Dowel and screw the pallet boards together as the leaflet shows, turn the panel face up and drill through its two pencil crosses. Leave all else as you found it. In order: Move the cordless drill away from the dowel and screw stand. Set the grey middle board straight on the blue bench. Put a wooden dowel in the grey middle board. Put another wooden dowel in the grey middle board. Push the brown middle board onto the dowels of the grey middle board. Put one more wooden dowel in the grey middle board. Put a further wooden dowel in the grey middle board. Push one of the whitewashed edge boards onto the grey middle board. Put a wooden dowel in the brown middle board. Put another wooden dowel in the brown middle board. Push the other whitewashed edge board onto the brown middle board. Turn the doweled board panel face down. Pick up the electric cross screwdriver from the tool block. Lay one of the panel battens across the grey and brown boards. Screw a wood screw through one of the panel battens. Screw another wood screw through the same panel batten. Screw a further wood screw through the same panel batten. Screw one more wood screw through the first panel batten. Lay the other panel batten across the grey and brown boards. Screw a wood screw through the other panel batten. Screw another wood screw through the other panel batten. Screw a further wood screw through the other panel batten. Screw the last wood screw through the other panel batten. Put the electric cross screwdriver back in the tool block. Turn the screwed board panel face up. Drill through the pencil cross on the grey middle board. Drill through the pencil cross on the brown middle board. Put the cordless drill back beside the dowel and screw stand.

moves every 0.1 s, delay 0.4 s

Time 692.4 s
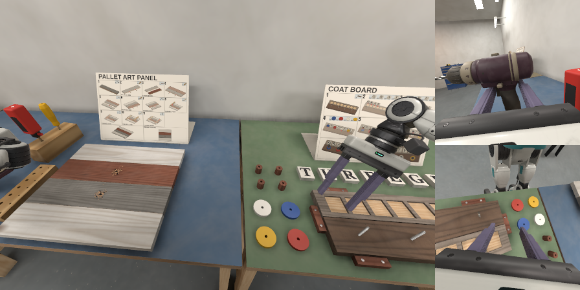C540 R580606319460587471415477548070e624546265 L299578352403501525525499597059e375545268 E500540

L502504499
L502502500
L500501498
L501502499
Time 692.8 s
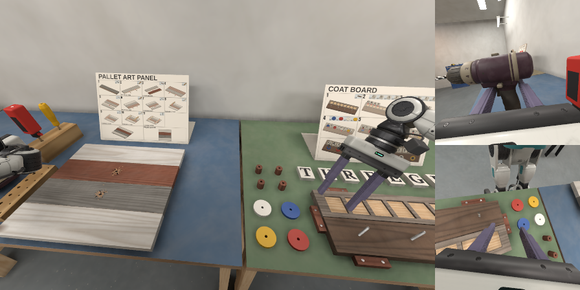C540 R581606319460587471415477548070e624546264 L299585352403500523523499597059e378549271 E500540

hold
hold
L499501498
hold
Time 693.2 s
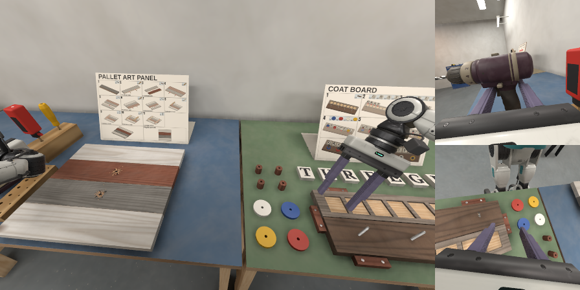C540 R580607319460587471415477548070e624546264 L299588352403499523523500597059e380552273 E500540

hold
hold
hold
hold
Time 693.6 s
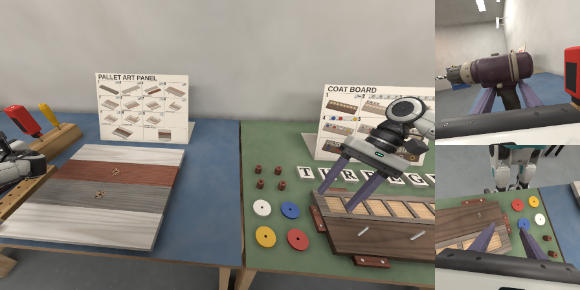C540 R580607319460587471416477548070e624546265 L299589352403498523523501597059e380552273 E500540

L500497500499500501500
hold
hold
hold
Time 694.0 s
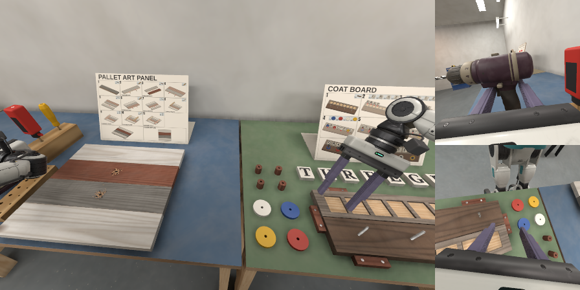C540 R580607319460587471416477548070e624546265 L299589352403499523523501597059e380552273 E500540

L501496499499500501500
hold
hold
hold
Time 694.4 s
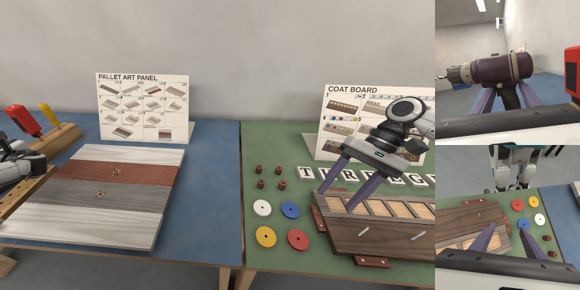C540 R580607319460587471415477548070e624546265 L299589352403498523523501597059e380552273 E500540

L500498500500500500510
L500498500500500500504
hold
hold
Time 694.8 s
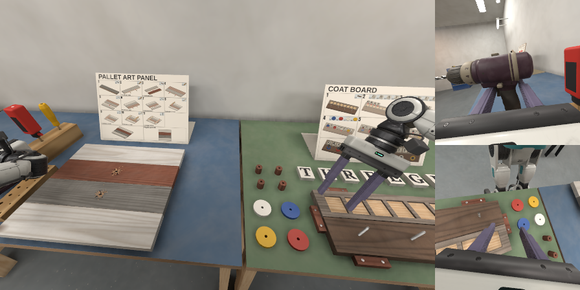C540 R580607319460587471415477548070e624546264 L299589352403498523523501597059e380552273 E500540

hold
hold
hold
hold
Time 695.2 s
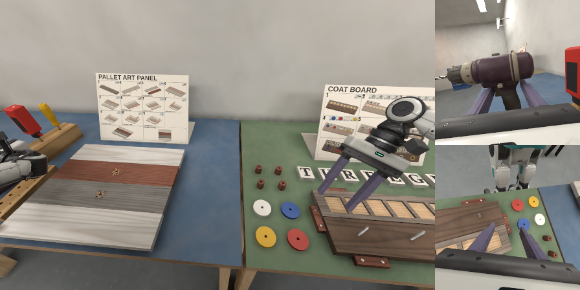C540 R580607319460587471416477548070e624546265 L299589352403498522522501597069e381553274 E500540

hold
hold
hold
hold
